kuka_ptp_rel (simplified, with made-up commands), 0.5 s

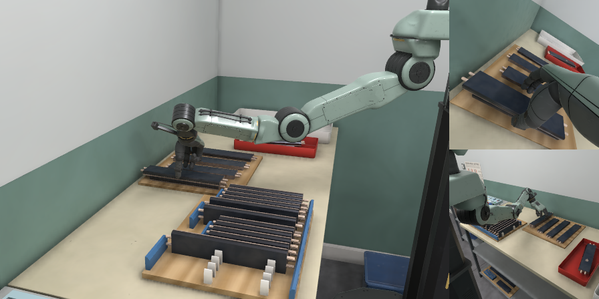R joints -17 59 42 -39 -106 108, 798 77 883, 15 -3 -99, -13 -99 1, 73, tips 19 10 149, 31 102 150, 8 102 150, -13 48 79. Torso joints 540. Base. Camera 416 1432 1443, 16 -93 -33, -98 -18 2

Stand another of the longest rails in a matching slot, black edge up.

PTP_REL {A1 -0.04, A2 -0.39, A3 -1.74, A4 0.38, A5 1.51, A6 1.63}
GRIP(55.5)
SET_thumb({thumb_x 0.2, thumb_y 5.5, thumb_z 0.0})
SET_index({index_x 0.0, index_y -7.5, index_z 0.0})
SET_middle({middle_x 0.5, middle_y -7.4, middle_z 0.1})
